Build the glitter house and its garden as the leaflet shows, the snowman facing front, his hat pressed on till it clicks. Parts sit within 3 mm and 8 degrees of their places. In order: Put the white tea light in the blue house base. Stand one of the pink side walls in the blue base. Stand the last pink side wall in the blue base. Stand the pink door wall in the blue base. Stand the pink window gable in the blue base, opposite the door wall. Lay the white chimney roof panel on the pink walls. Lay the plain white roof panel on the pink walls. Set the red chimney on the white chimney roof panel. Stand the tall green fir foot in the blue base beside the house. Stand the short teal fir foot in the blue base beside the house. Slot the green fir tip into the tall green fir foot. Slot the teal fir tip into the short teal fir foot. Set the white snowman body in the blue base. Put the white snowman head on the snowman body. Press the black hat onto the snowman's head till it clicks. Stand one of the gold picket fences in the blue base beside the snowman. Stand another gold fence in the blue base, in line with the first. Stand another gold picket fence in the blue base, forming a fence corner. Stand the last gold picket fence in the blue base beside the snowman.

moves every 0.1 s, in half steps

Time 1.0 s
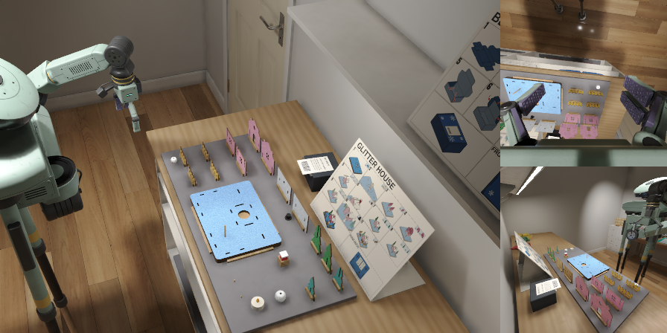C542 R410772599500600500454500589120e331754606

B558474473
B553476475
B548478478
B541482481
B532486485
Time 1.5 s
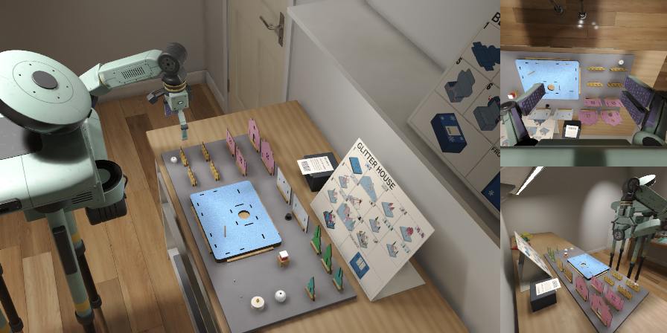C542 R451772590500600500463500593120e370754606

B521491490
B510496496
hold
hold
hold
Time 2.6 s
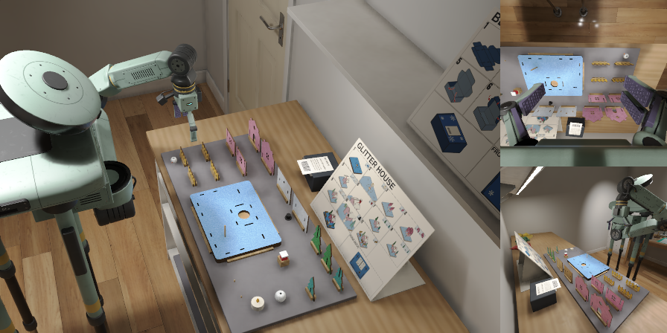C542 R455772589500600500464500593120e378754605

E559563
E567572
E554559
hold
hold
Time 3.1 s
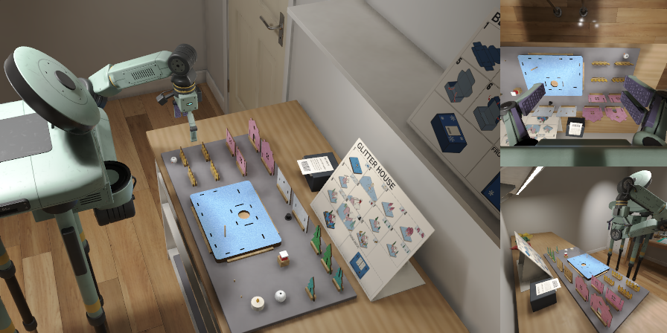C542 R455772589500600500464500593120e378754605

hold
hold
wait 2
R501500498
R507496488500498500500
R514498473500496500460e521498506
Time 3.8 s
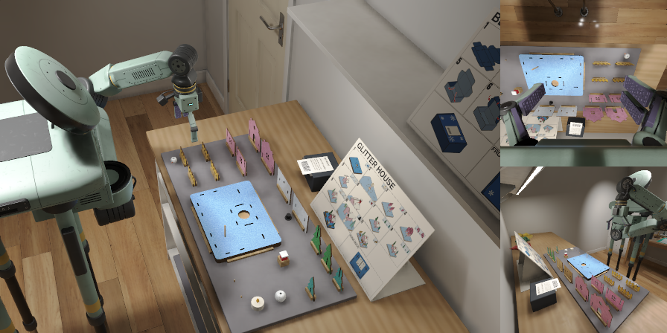C542 R456772588500600500463500593120e378754605

R526514448500494500460e539504515
R537534426500490500460e550502515
R543544416500488500460e557498513
R545548410500488500460
R544546412498488499460e563488503
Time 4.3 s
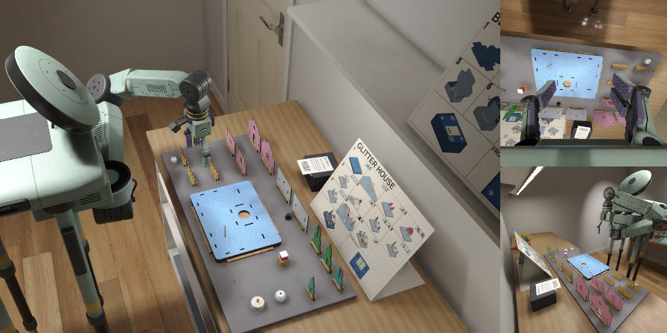C542 R466780569500600501455499589092e391752608

R543546410498488499466e567484498
R544546412498488499500e580490499
R544546412498488499500e594500502
R545548410499488497500e610514499
R545548410499488497500e616520493
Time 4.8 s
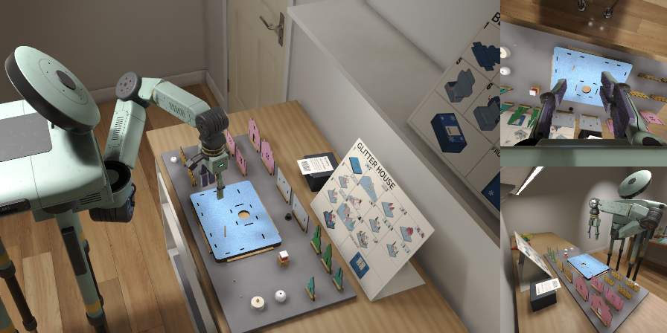C542 R477793545500600501445499584058e415751607

R545546410498488499500e617522485
R547546411498488499500e621526476
R548548409499488497500e622536468
R547546411499488497500e612532459
R544546412498488499500e598520450
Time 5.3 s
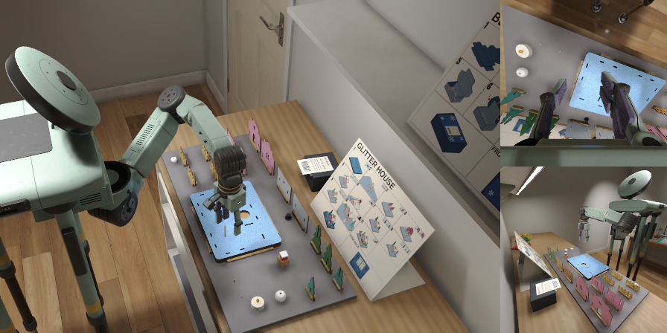C542 R491807519499600501435499576058e447757600

R544546412498488499500e598530446
R546546413499488497500e592530439
R548548409499488497500
R544546412499488497500
R544546412499488497500
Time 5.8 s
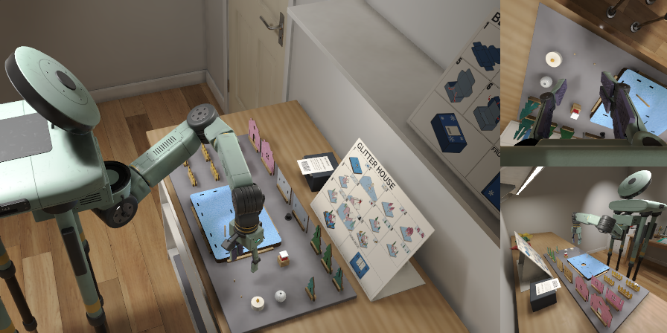C542 R501818498499600501428499569058e471762582

R547546411498488499500
R543544420498490499500
R530540445499494497500
R518536470499496497500
R508522490
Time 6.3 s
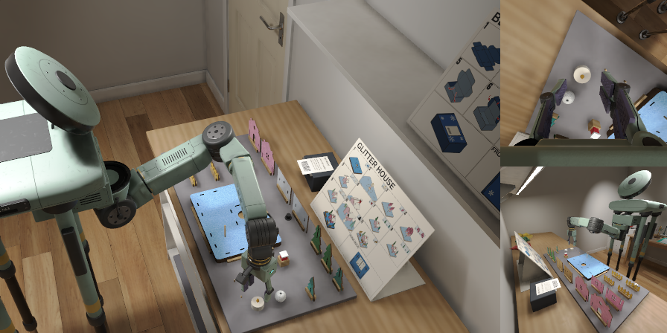C542 R510830480499600501423499563058e482766566

hold
hold
hold
hold
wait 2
R500514500
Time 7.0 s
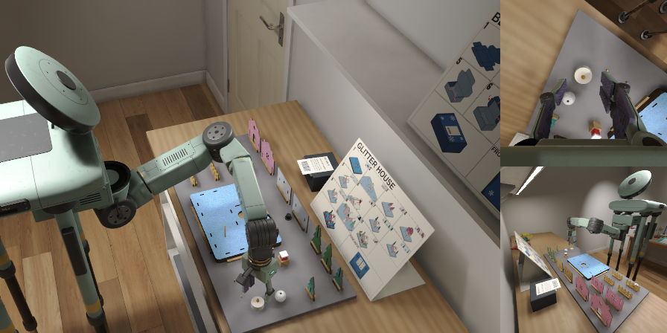C542 R510830480500600500423500563058e483766566

R502530501
R502540501
R500542500
R498536499
R500526500500500500469
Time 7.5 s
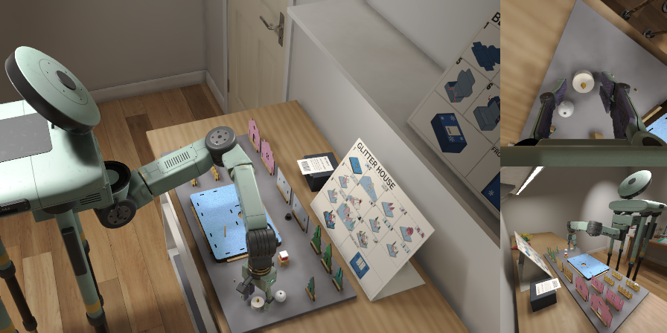C542 R511840480500600500423500563058e484771566

R500512500
R500504500
hold
R500502500
hold
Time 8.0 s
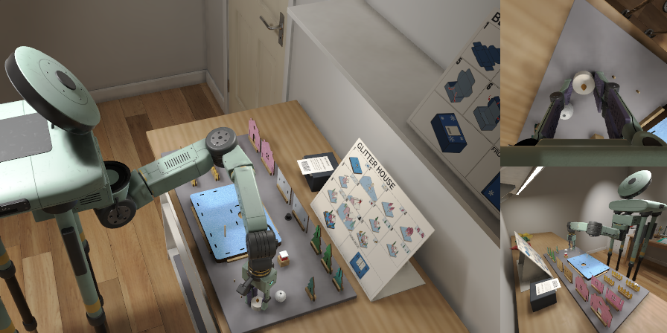C542 R511841480500600500423500563036e484772566

hold
hold
hold
R500490500
R500476500
R500460500
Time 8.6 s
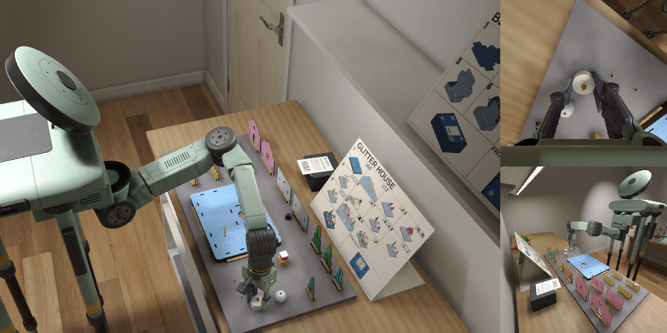C542 R511839480500600500423500563036e484770566

R500454500
R500460500
R500472500
R500486500
hold
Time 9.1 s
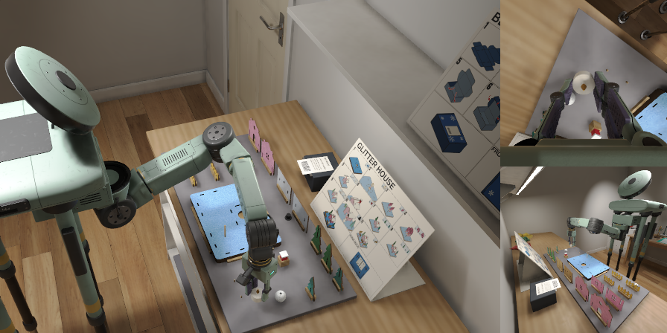C542 R511830480500600500423500563036e483766566

hold
R499490513500498500500
R497484531500494500500
R493488564500490500500
R490498588500486500500
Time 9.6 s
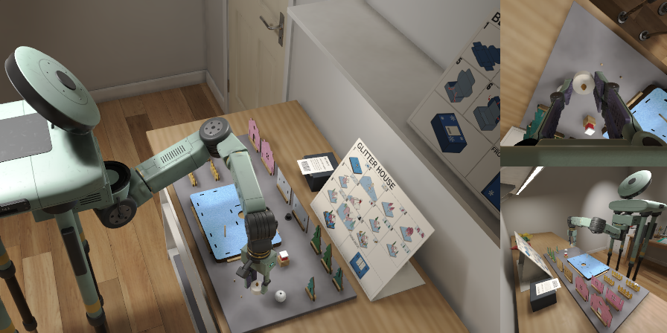C542 R510828487500600500420500560036e479765572

R488504605500482500500
R486506608500480500500
R486504608501480503500
R487504606501480503500
R489504607502482501500
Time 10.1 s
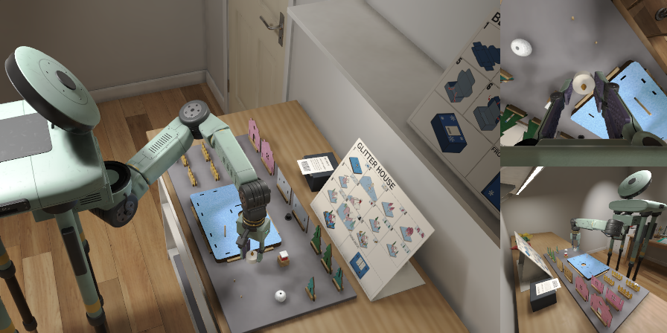C542 R506829515500600500411500545036e461766594

R488504609502482501500
R487504606502482501500
R487504606502482501500
R487504606502480501500
R487504606500480500500
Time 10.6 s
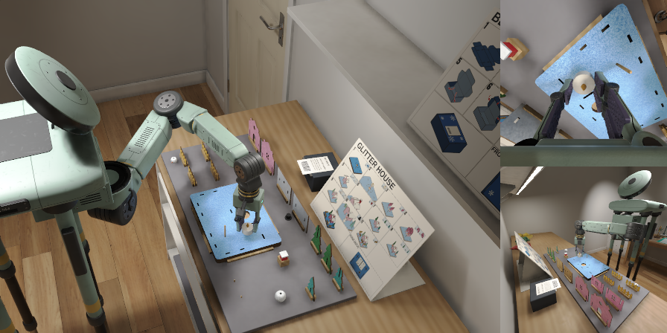C542 R503830544500600500404500529036e439768608

R488504605500482500500
R489506596502484501500
R493516564502488501500
R497526531502494501500
R500520511
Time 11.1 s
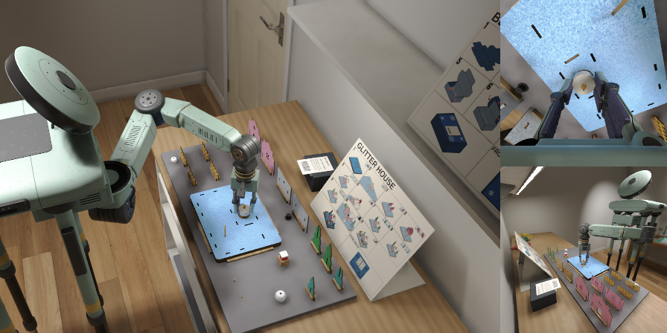C542 R500834565500600500401500517036e425772614

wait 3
R500500500
hold
hold
R500506500
R500510500
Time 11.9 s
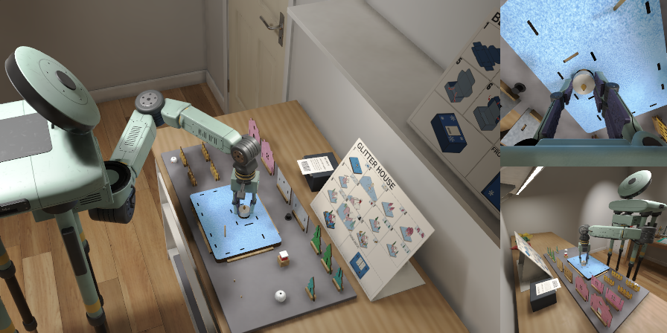C542 R500835565500600500401500517036e425772614

R500512500
R500512500
R498514499
R500516500
R500512500
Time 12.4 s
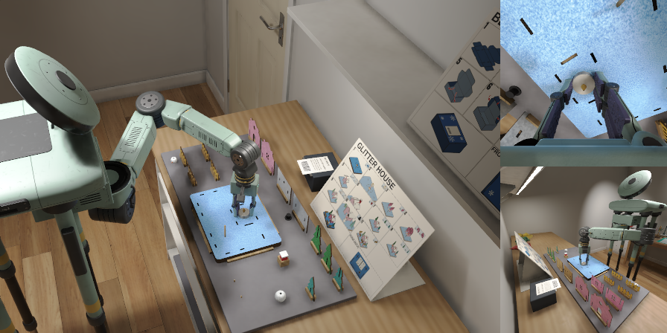C542 R500838565499600501401499517036e425774614

hold
hold
R502500501500500500514
hold
hold
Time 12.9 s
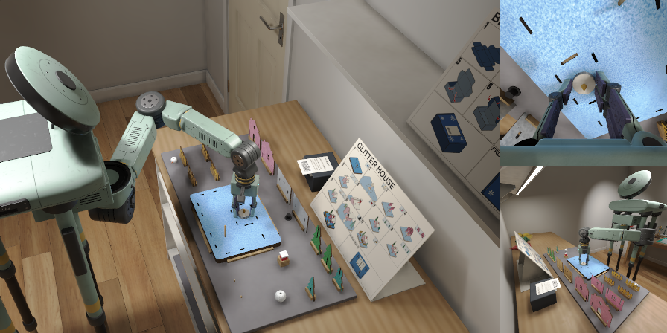C542 R500839565500600500401500517043e425774614

hold
hold
hold
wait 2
R500484500
R500466500
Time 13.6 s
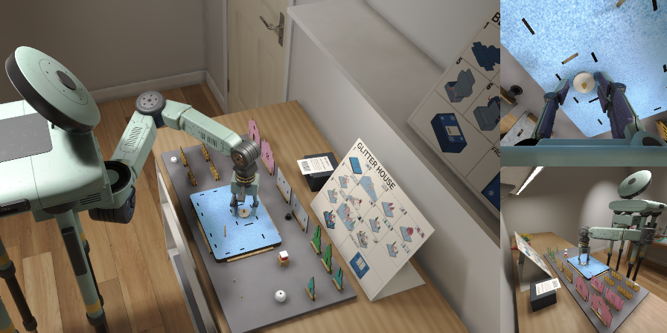C542 R501836565500600500401500517050e425773614

R500454506500498500500
R497454520500494500474
R497466552500486500500
R497478585500480500500
R495484603500474500500
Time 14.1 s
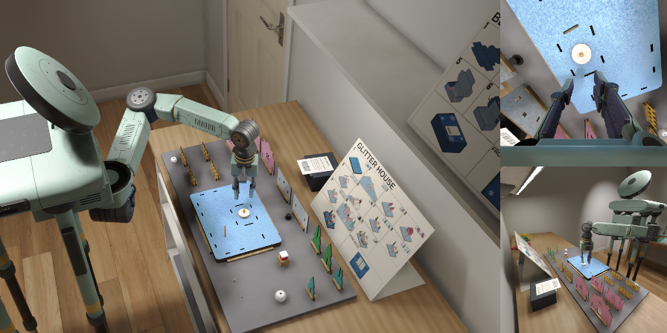C542 R500827579500600500400500505030e418770615

R494484605500474500500
R494484605500474500500
R495484607500472500500
R494486605500472500500
R495484603502474501500
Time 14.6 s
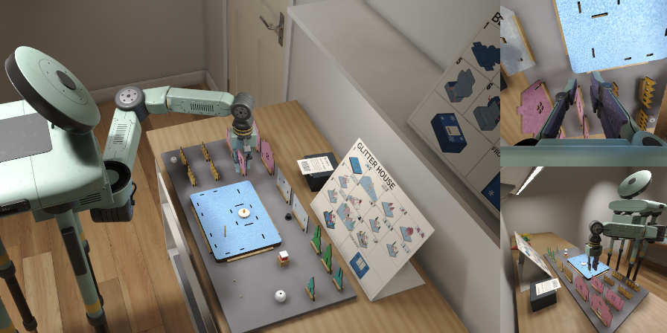C542 R498823607500600499402500479024e409770616

R495484601502476501500
R496488593503478499500
R496502567503482499500
R497514535502490501500
R501514513
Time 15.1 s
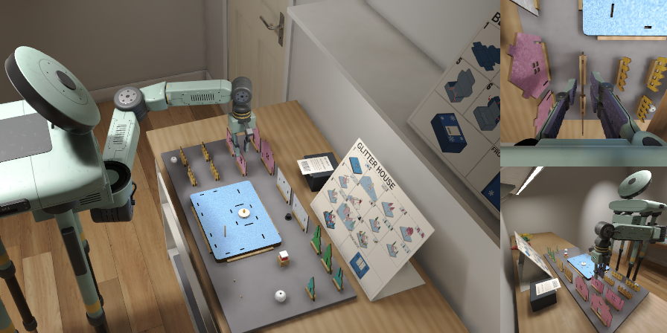C542 R497822625500600499406500465024e408770616

hold
hold
hold
hold
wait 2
R500512500
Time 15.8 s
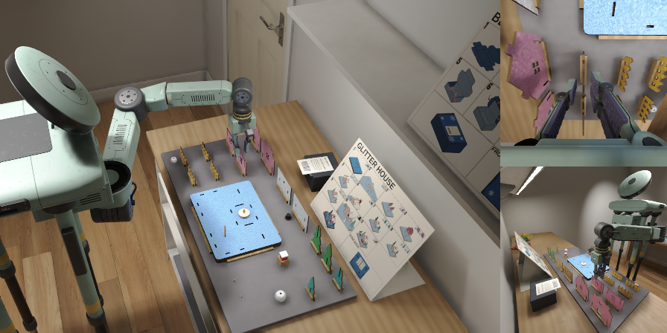C542 R497823625500600500406500465024e408771616

R500524500
R500532500
R500532500
R500524500
R500518500500500500476
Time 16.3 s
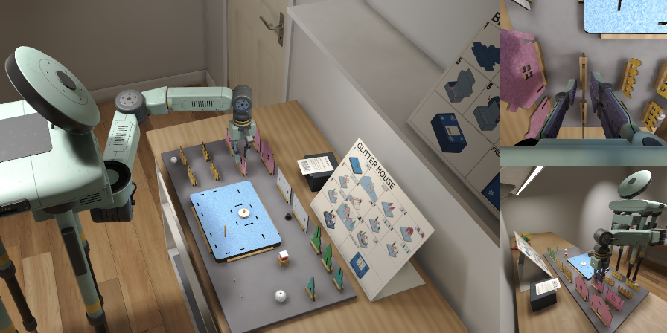C542 R497830625500600500406500465024e408774617

R500512500
hold
hold
hold
hold
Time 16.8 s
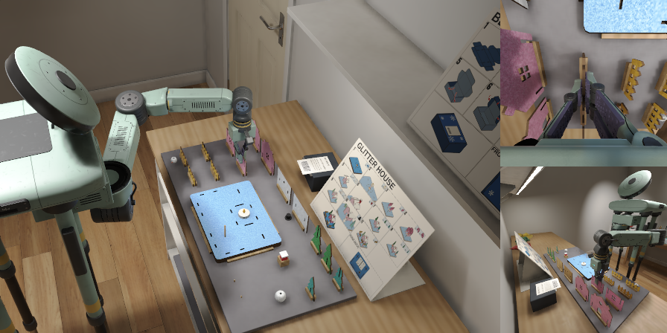C542 R497832625500600500406500465003e408775617

hold
hold
R500488500
R500476500
R500464500
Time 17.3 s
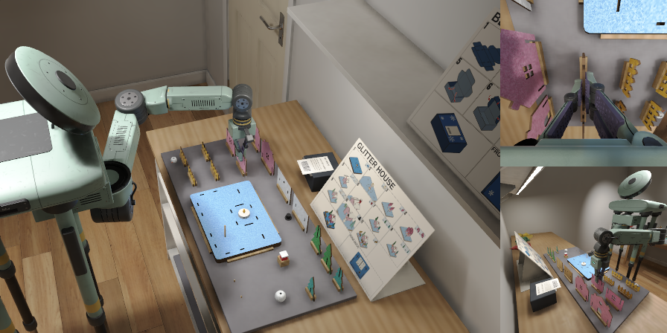C542 R497828625500600500406500465003e408774617

R500458500
R500460500
R500470500
R500484500
hold
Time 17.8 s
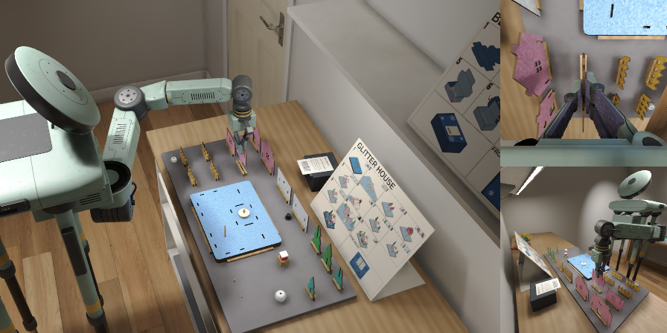C542 R497820625500600500406500465003e408770616

hold
hold
R500490494500496500500
R499482487500490500500
R499486476500478500500
R500500468500470500500
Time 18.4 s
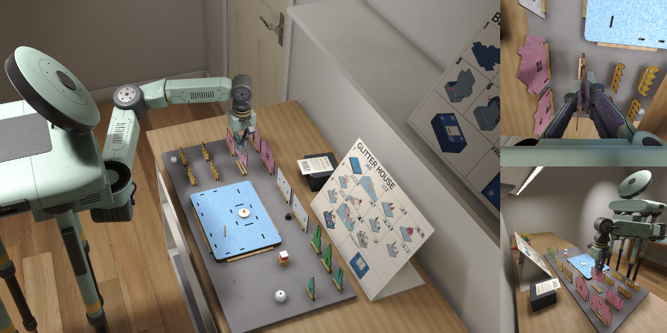C542 R497818621500600500411500454003e408768615

R499506463500466500500
R498504461498464499500
R499502459498462499500
R499502459500462500500
R498504461500464500500
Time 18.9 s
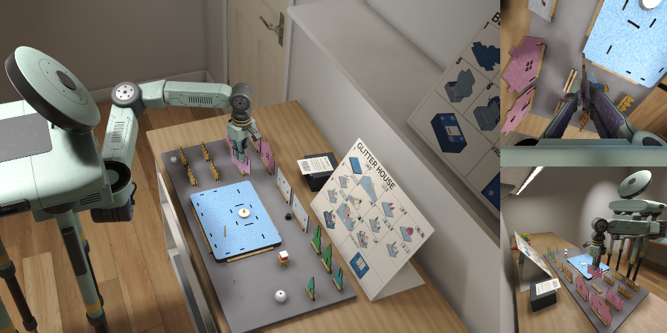C542 R497819610500600500432500427003e407764614

R498504461500464500500
R498504461499464502500
R501504460497464501500e504498500
R501504460498462499500e505512504
R499504459500462500500e503508503
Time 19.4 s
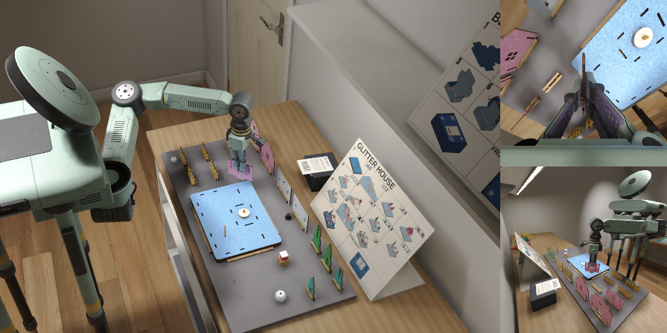C542 R497820600500600500461500408003e407763614

R499504459500464500500
R501502460500464500500
R499504459498462499500e504500500
R498504461500464500500e509516505
R498504461500464500500e512510502
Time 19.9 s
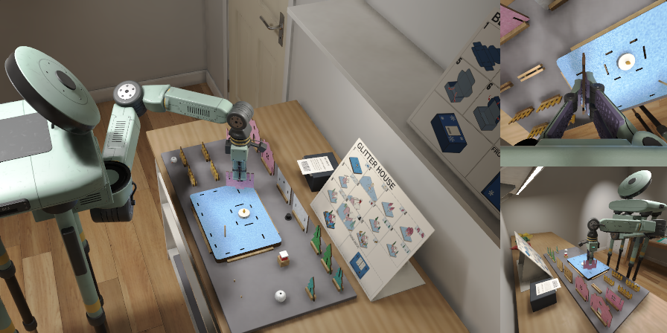C542 R496821589500600500494500400003e409763614

R498502461499464502500e511496498
R498502461497464501500e511502500
R501504460498464499500e514512503
R500504461500464500500e515508501
R499506463500466500500e514496497
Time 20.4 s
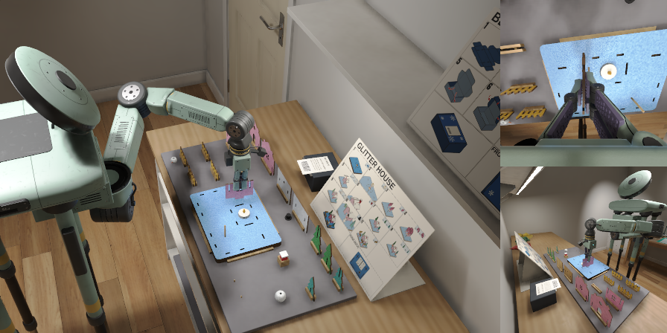C542 R496822578500600499527499404003e412764614

R499516476500478500500e509500499
R500524489500490500500
R501518496
R501506498500498500500
hold
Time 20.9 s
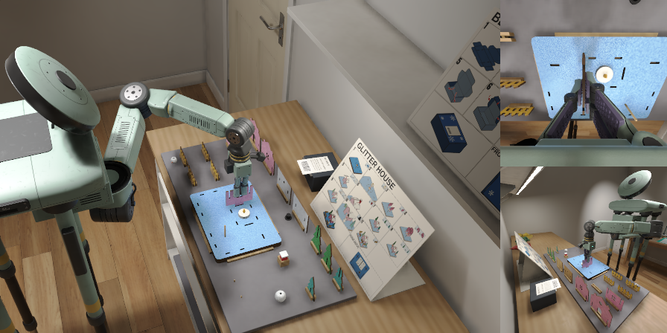C542 R496826576500600499535499406003e414765614

hold
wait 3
R500504500
R501506498
R501506498
R500504500
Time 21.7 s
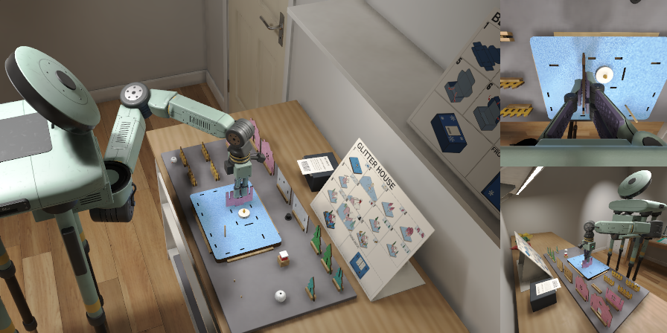C542 R496827575500600500535500406003e414765614

hold
R499502504
R498500506
hold
R500502500
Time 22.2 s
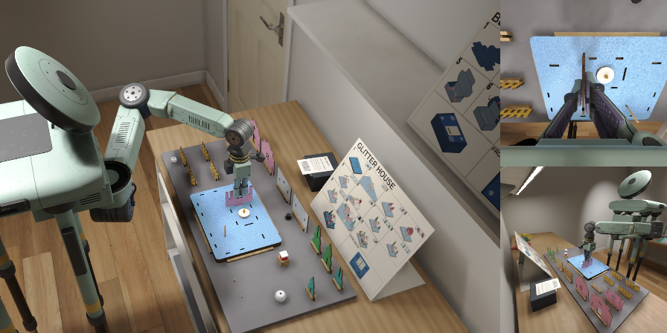C542 R496827576500600499535499406003e413765614

R501504496
R501508496
R501512498
hold
hold
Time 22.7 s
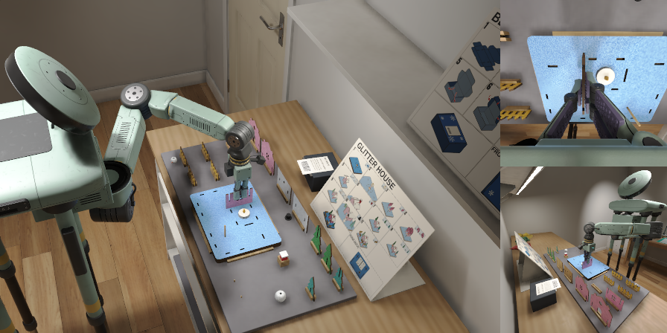C542 R496829575500600500535500406003e414766614

hold
R500502500500500500512
hold
hold
hold
hold
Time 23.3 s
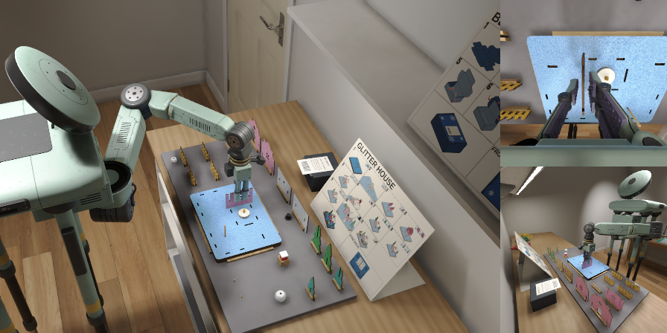C542 R496829575500600500535500406018e414766614

hold
hold
hold
R500482500
R500464500
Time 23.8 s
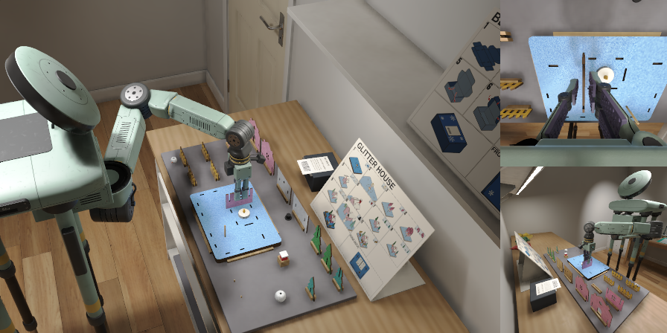C542 R496827575500600499535500406018e414765614

R499448504500502500500
R498446512500506500506
R497462531500518500500
R493482551500530500500
R493496562500536500500
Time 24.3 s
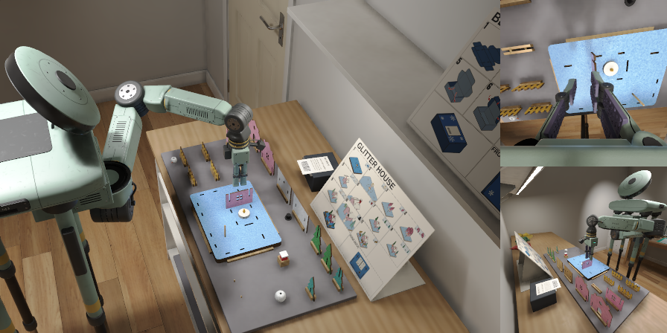C542 R495817583500600499520499402024e411763613

R493502564500538500500
R493504564500538500500
R493504562500536500500
R493502562502536501500
R493502564502536501500
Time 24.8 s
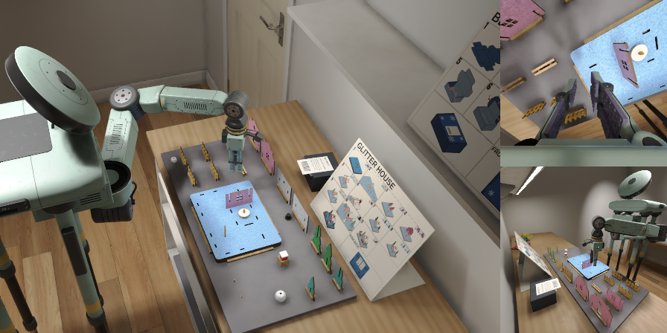C542 R493818600500600499485499401024e405770616

R493502564502536501500
R493504564500538500500
R493504562500538500500
R492504561502536501500
R492502561503536499500e488492498
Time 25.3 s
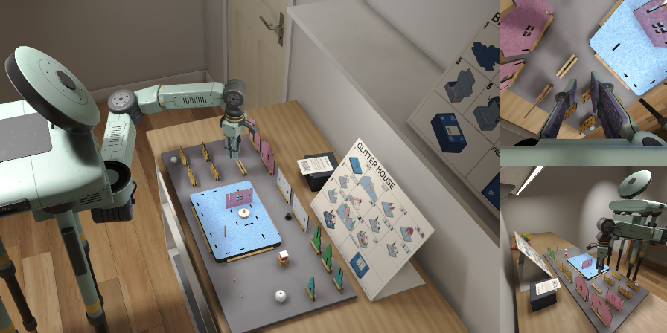C542 R491819617499600499452499412024e403774617

R493502562501538498500e491484496
R493502564500538500500
R493504564500538500500
R493504562503536499500
R493502564503536499500
